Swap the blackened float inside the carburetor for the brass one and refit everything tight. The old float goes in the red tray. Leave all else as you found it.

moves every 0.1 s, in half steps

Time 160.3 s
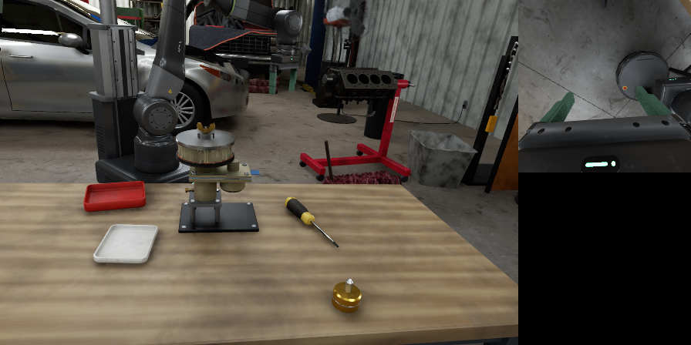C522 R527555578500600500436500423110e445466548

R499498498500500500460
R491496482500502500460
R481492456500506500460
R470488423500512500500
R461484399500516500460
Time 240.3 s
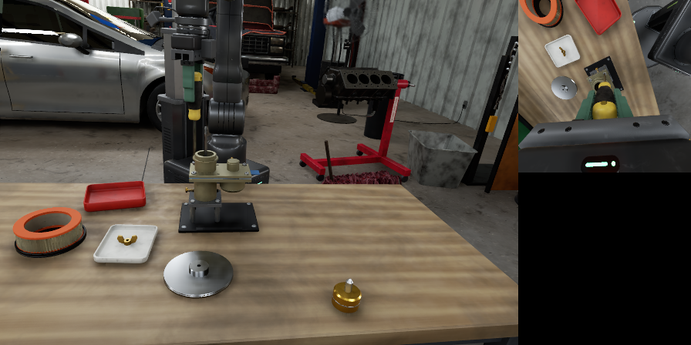C522 R469538445500600499522501598031e481463536

R500504500500452500500
R500504500500404500500
R502504499500384500500
R502504499501384502500
R502504499503384501500
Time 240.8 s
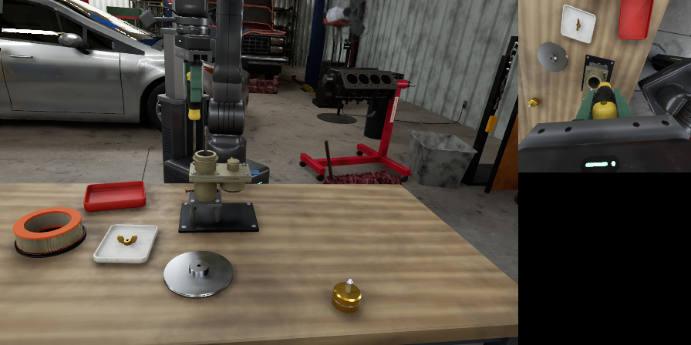C522 R469538444501600499448501586031e481464535

R502504499503382501500
R502504499502382499500
R503504501500382500500
R503504501501382502500
R503504501501382502500
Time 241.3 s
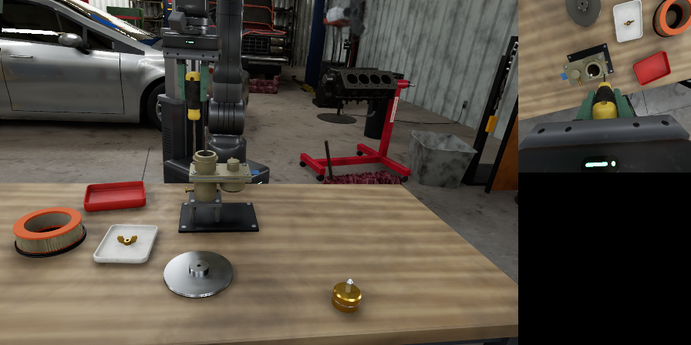C522 R470538444501600500400501506031e481464534

R503504501501384502500
R501504502501384502500
R502504504501382502500
R502504504501382502500
R502504504501382502500
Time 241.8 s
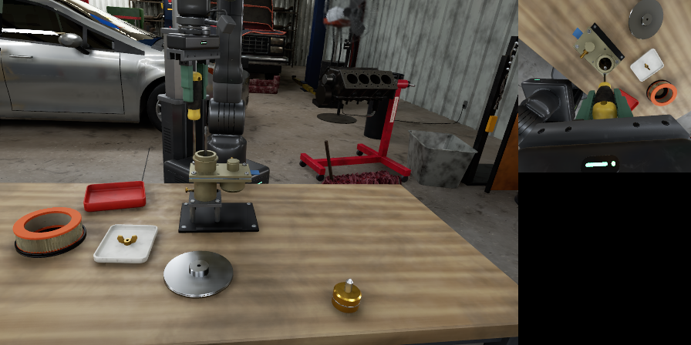C522 R470538444501600500456500410031e481464534

R501504502501382502500
R502504504499382503500
R500504504498382501500
R499504503498382501500
R499504503500382500500
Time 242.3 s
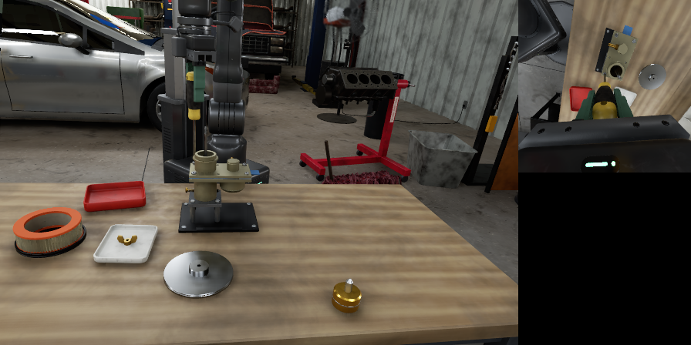C522 R470538445500600500558500418031e481464535

R501504502499382503500
R501502502498392501500
R501496502500430500500
R500490500500480500500
R500490500498542501500
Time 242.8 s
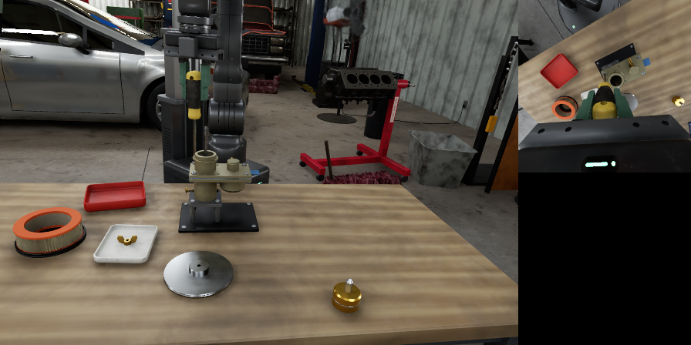C522 R470538445500600500597500476031e481464536

R503494501498590501500
R503498501500610500500
R502498499500614500500
R501498497500616500500
R501498497500616500500
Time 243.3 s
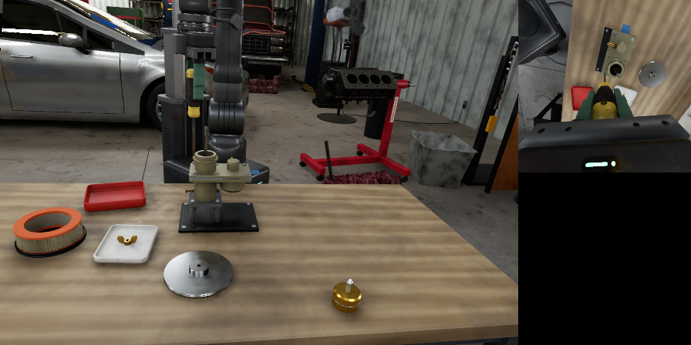C522 R470537445499600500536500407031e481464535

R500500500500614500500
R500500500500614500500
R500500500500614500500
R500500500500616500500
R498498501500616500500
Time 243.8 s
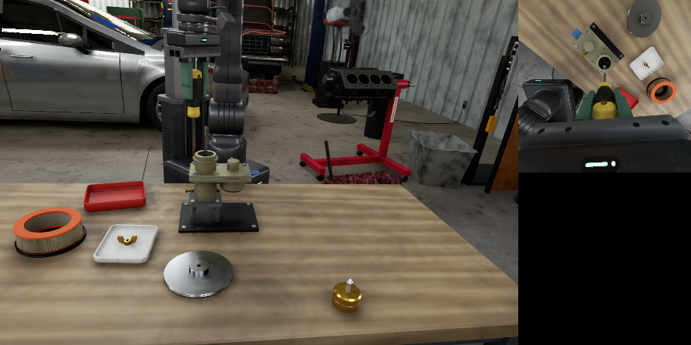C522 R470537444500600500444500417031e481464534

R498498501500616500500
R498500501500614500500
R499500503500614500500
R499498503500616500500
R499498503500616500500
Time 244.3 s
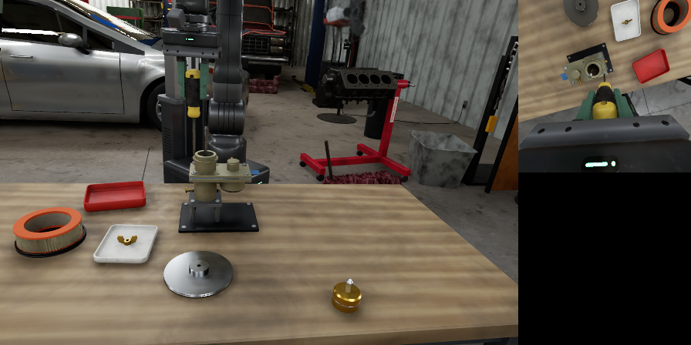C522 R470537444500600501402500520031e481464534

R499498503500614500500
R500500504500614500500
R500500504500616500500
R500498504500616500500
R500498504498616501500
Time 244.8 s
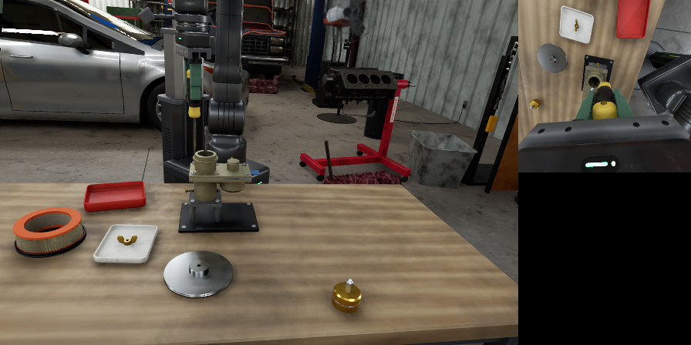C522 R469537445501600500470500596031e481464535

R502500504498608501500
R502506504500568500500
R501510502
R501508502
R501504502500500500500
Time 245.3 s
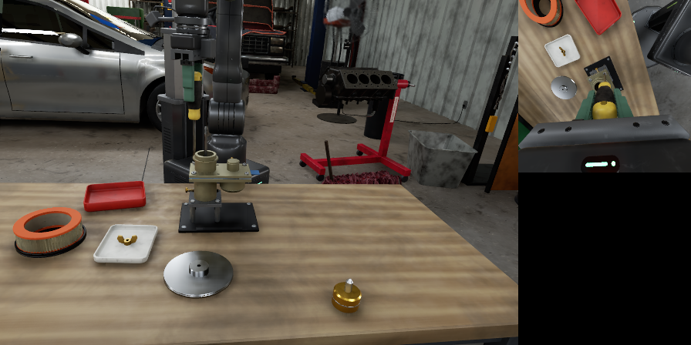C522 R469538445501600499521501598031e481463536

hold
hold
R503504501500452500500
R502504499500404500500
R502504499500384500500
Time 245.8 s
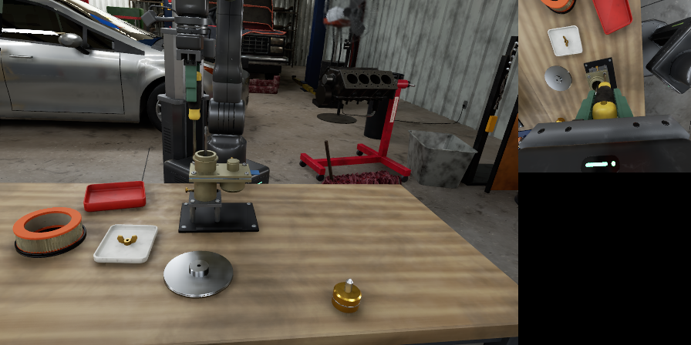C522 R469538445500600499488501599031e481464535

R502504499500384500500
R502504499500384500500
R502504499503382501500
R502504499503382501500
R503504501501382502500
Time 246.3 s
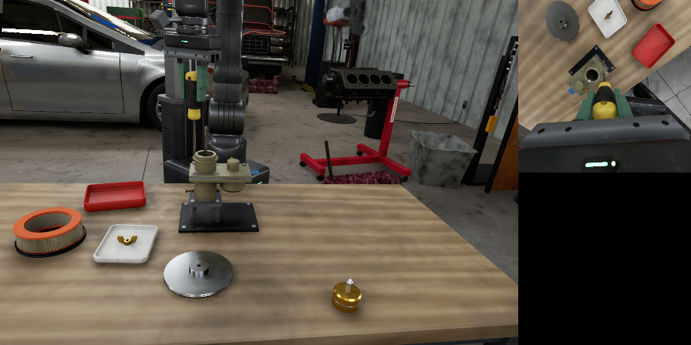C522 R469538444501600500407501538031e481464534

R503504501500382500500
R503504501501382502500
R503504501501384502500
R503504501501384502500
R501504502501382502500
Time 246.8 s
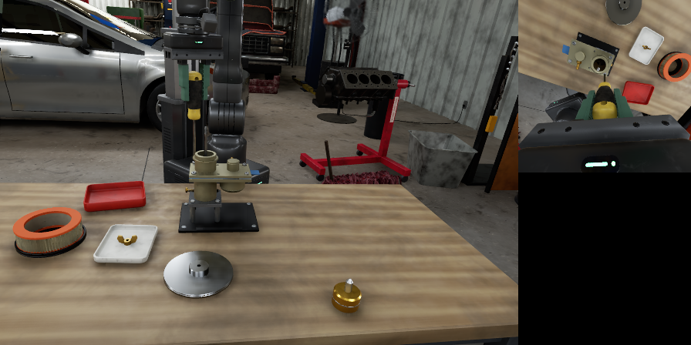C522 R470538444501600500422501437031e481464534

R501504502501382502500
R502504504501382502500
R502504504499382503500
R500504504498382501500
R499504503500382500500
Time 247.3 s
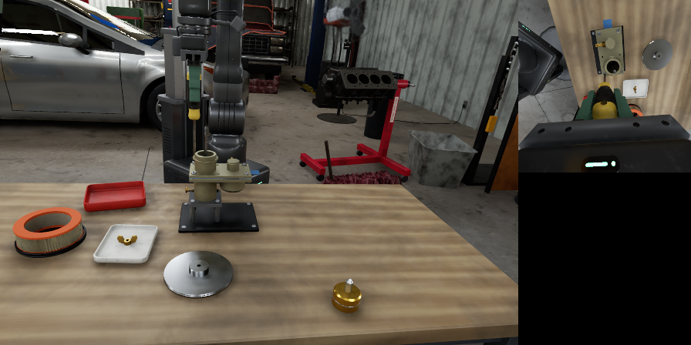C522 R470538445500600500519500402031e481464535

R501504502501382502500
R501504502499384503500
R499504503498384501500
R499502503498390501500
R499496503498430501500
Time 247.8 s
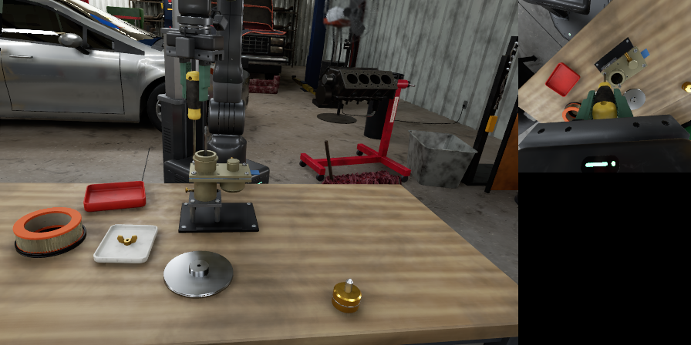C522 R470538445500600500594500467031e481464536

R500490500500480500500
R502490499500542500500
R502496499500590500500
R502498499498610501500
R502498499500614500500
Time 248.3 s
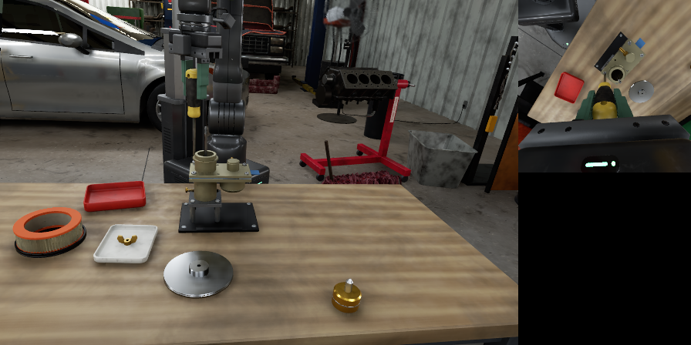C522 R470537445500600500572500430031e481464536

R502498499500614500500
R502498499500614500500
R502498499500616500500
R500500500500616500500
R498500501500614500500
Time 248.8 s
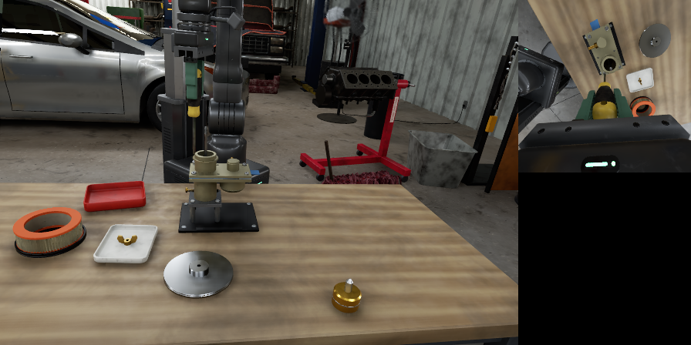C522 R470537444500600500484500401031e481464535

R498500501500614500500
R498498501500616500500
R498498501502616499500
R498498501502616499500
R498500501500614500500
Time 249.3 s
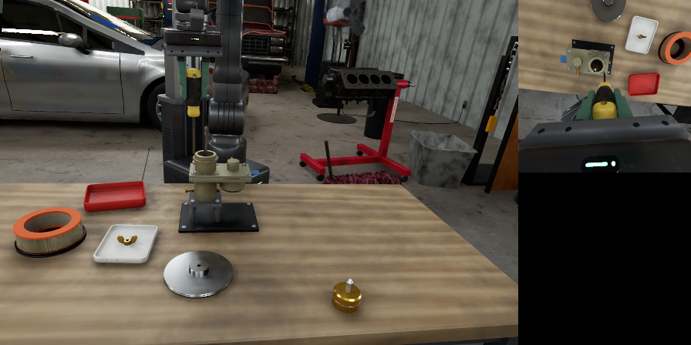C522 R470537444501600501403501477031e481464534

R499500503500614500500
R500498504500616500500
R500498504500616500500
R500500504500614500500
R499500503500614500500
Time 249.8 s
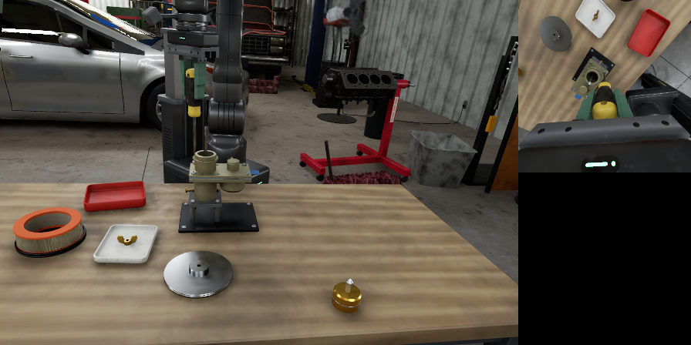C522 R469537444501600500433501574031e481464535

R499498503500616500500
R502498504500616500500
R503500505500608500500
R502506504500568500500
R501510502
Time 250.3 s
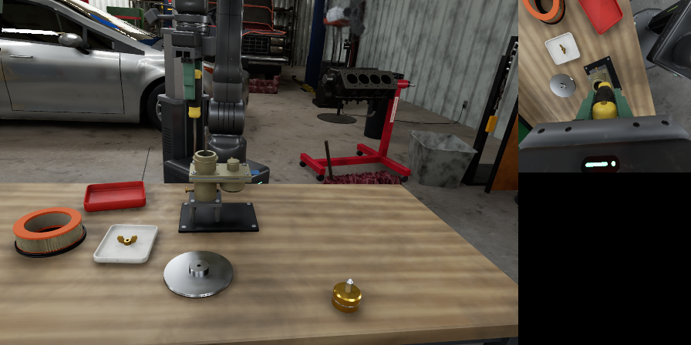C522 R469537445501600500520500598031e481463536

R501508502500504500500
hold
hold
R502504499500454500500
R502504499501408502500
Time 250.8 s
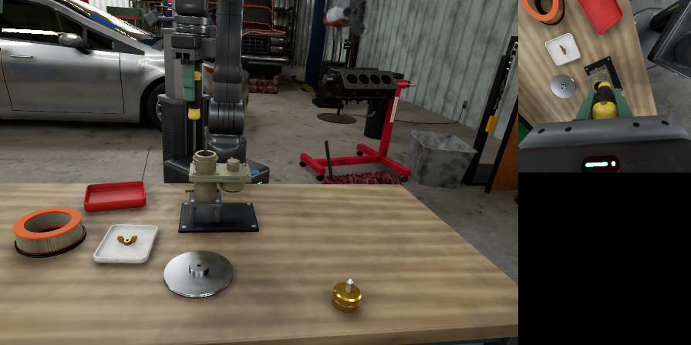C522 R469538445501600499510501600031e481463536

R502504499500390500500
R500504500500388500500
R502504499500388500500
R502504499501388502500
R502504499501388502500
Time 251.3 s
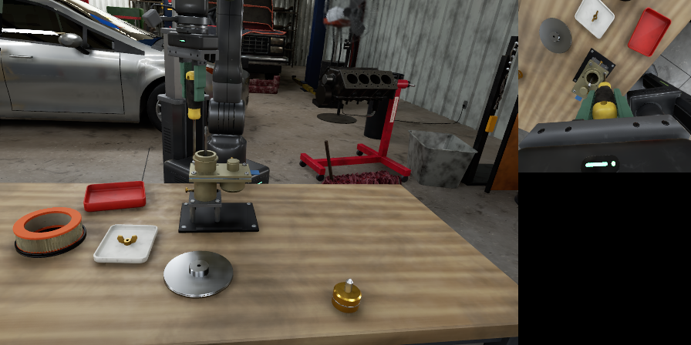C522 R469538444501600499421501561031e481464535

R502504499503388501500
R502504499501388502500
R503504501501388502500
R503504501501388502500
R501504502501388502500
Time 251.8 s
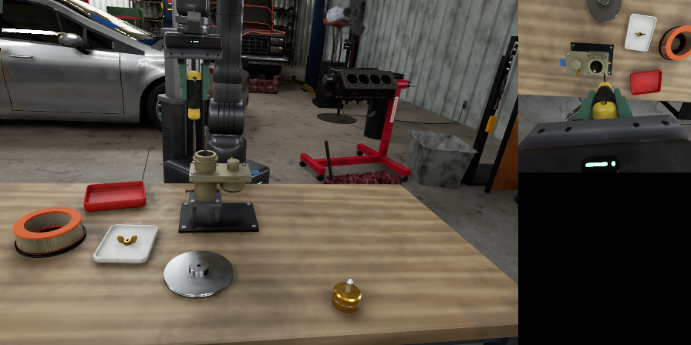C522 R470538444501600500407501464031e481464534

R501504502501388502500
R502504504501388502500
R502504504501386502500
R502504504501386502500
R502504504501388502500
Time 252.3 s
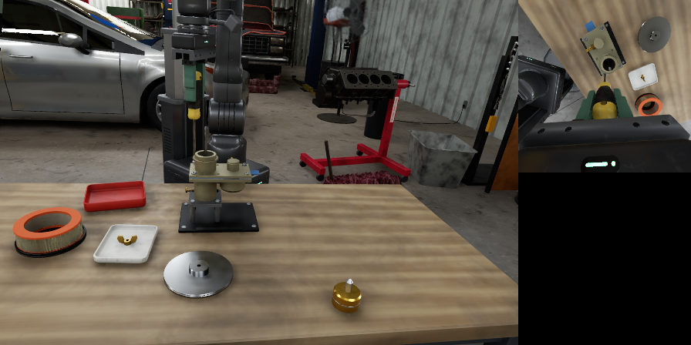C522 R470538444500600500473500404031e481464534

R502504504498388501500
R499504503500388500500
R499504503500388500500
R501504502500388500500
R502502504498396501500
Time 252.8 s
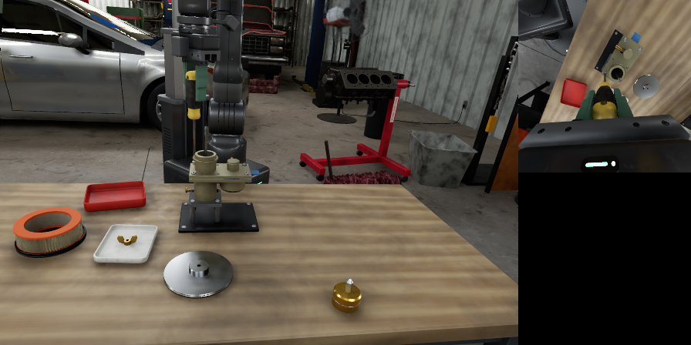C522 R470538445500600500568500426031e481464535

R501496502498432501500
R501488502500482500500
R500478500500544500500
R502472499500590500500
R502470499500612500500
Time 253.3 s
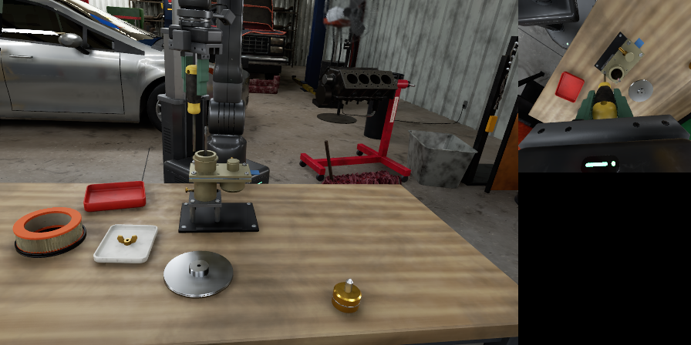C522 R470534445500600500572500430031e481463536

R502472499500616500500
R502472499500616500500
R506474499500616500500
R517480503501618502500
R530486503500618500500
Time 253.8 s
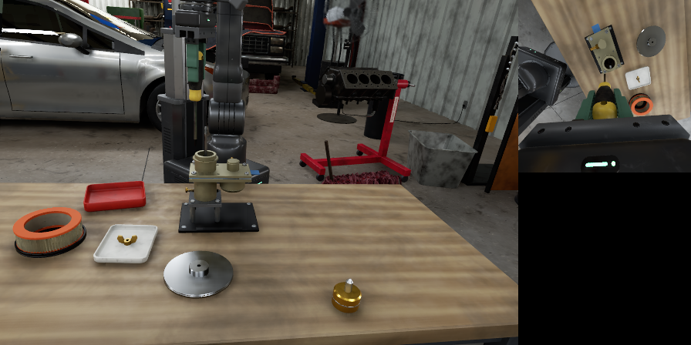C522 R472528444500600500472500404031e481463536

R542492505500616500500
R547498506500616500500
R548500508500616500500
R549498510499618498500
R551498509499618498500
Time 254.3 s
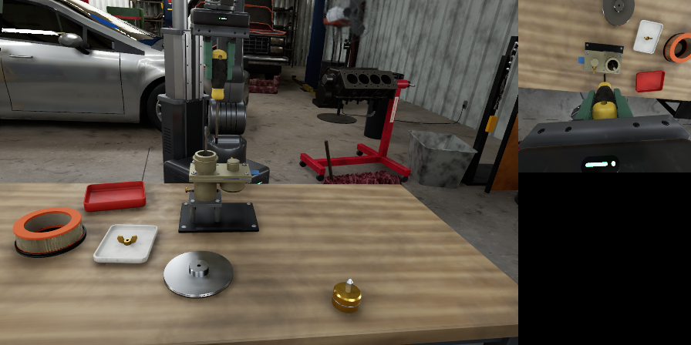C522 R483527446500600500405500469031e482463538

R551500509499618498500
R551500509502616499500
R547500511502616499500
R537506509500618500500
R525512506497618499500
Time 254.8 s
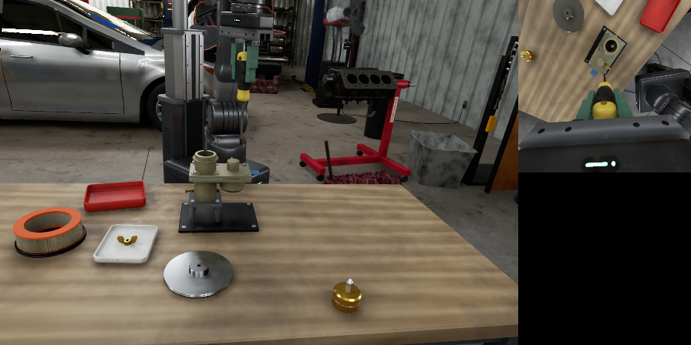C522 R496527448500600500437500577031e482463539

R512518506499616498500
R504522505500616500500
R502524504500618500500
R504524503498618501500
R502526504500616500500
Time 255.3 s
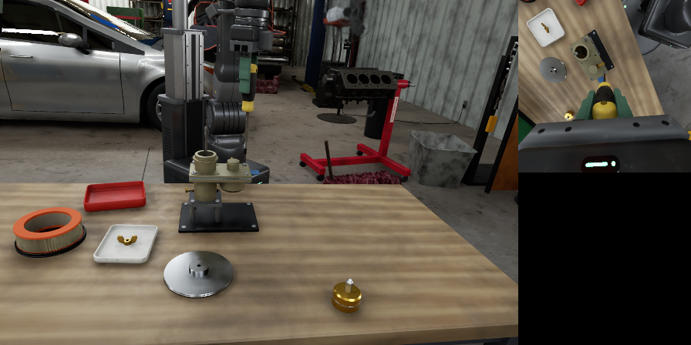C522 R498533448500600500529500596031e482463539

R502528504500608500500
R501518502500568500500
R501506502498526501500
hold
hold
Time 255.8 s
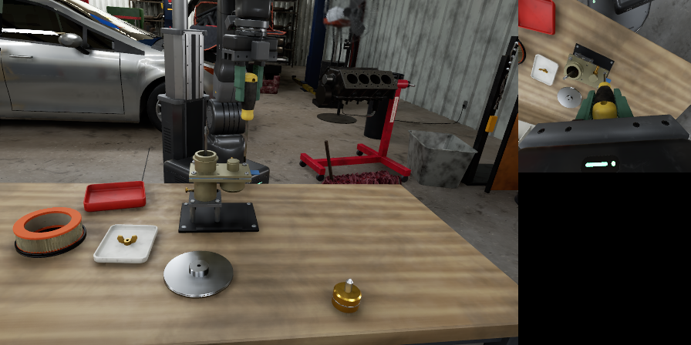C522 R498538449500600499580501560031e482463539

R500500500502500499500
R500502500
R500508500
R501512502500492500500
R501510502500452500500
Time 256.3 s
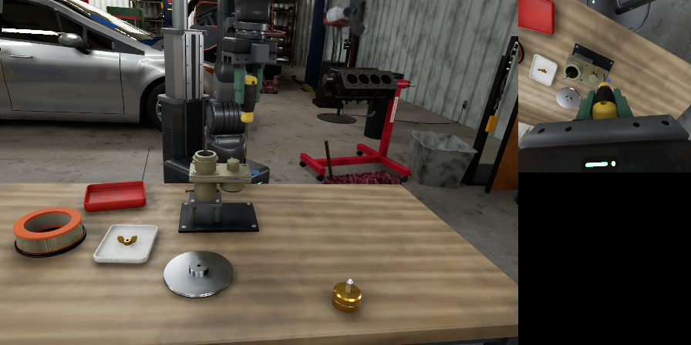C522 R498539449500600500579500562031e483463538

R500506500500406500500
R500506500500384500500
R500506500500382500500
R500506500500382500500
R499506498500380500500
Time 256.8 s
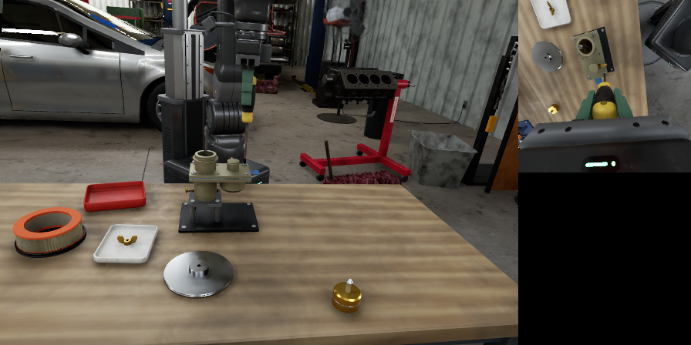C522 R498539448500600499493501600031e483463538

R499504498501380502500
R500504500501380502500
R500502500501380502500
R500502500501380502500
R502504499501380502500
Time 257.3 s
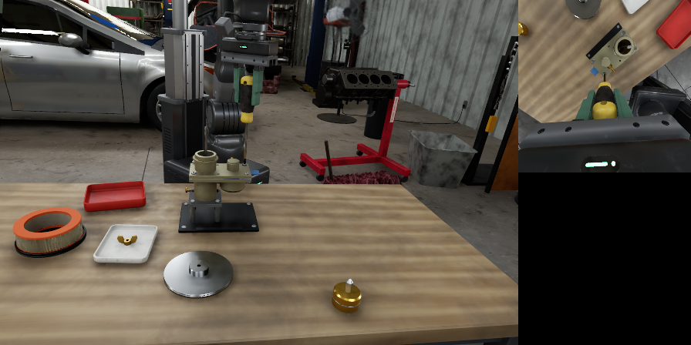C522 R498539448501600499412501548031e483463538

R502504499501380502500
R501504502501382502500
R501504502499382503500
R501504502499380503500
R501504502501380502500
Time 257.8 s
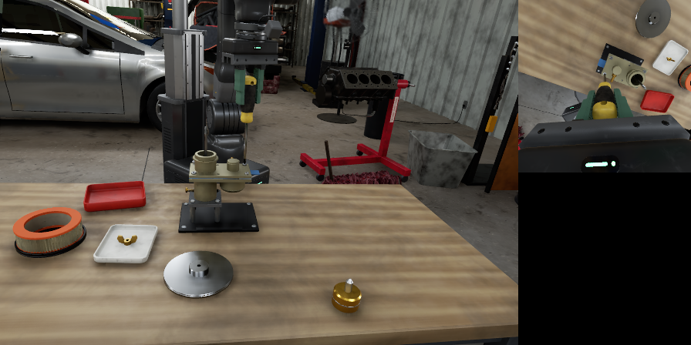C522 R499539448501600500424500435031e483463538

R501504502501380502500
R501504502499380503500
R501504502498382501500
R499504503500382500500
R499504503500380500500
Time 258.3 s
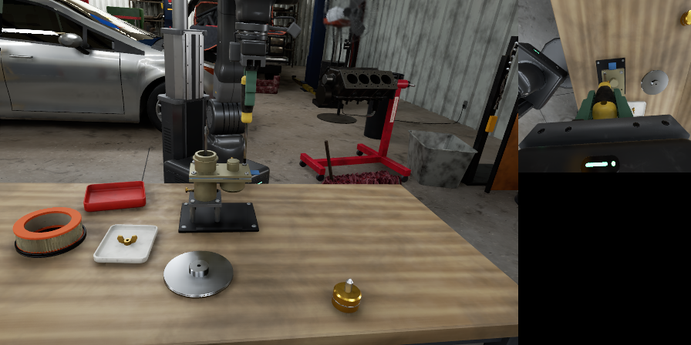C522 R499539448501600500523500403031e483463537

R501504502498380501500
R499504503498380501500
R499504503500382500500
R498504501500382500500
R498502501500388500500
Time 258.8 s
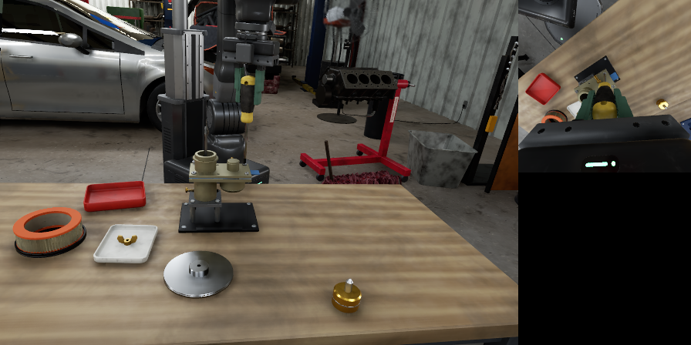C522 R499539449500600500597500477031e483463538

R500496500500428500500
R501490502500482500500
R501490502498544501500
R501494502498590501500
R502498499500610500500
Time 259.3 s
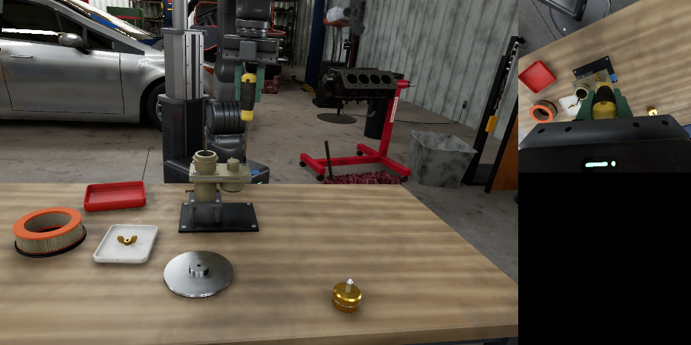C522 R499538449500600500597500474031e483463538

R502498499500614500500
R502498499500614500500
R502498499500614500500
R500500500500616500500
R500500500500616500500
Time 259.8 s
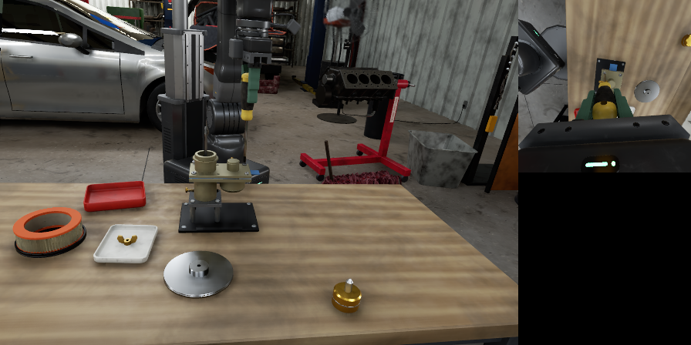C522 R499538448500600500524500403031e483463538

R499500498500616500500
R499498498500614500500
R498498501500614500500
R498498501500616500500
R498500501500616500500
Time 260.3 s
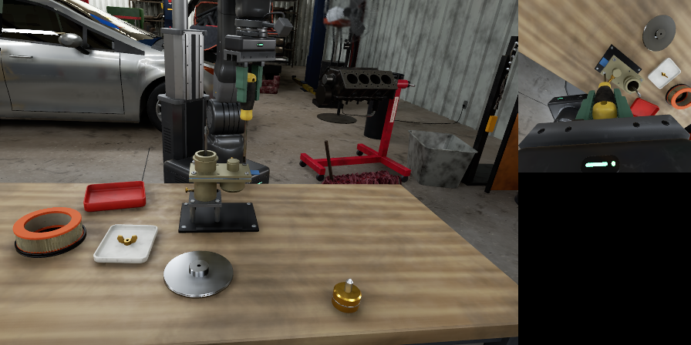C522 R499538448500600500434500425031e483463538

R498500501500614500500
R499500503500614500500
R499498503500616500500
R499498503500616500500
R499498503500616500500
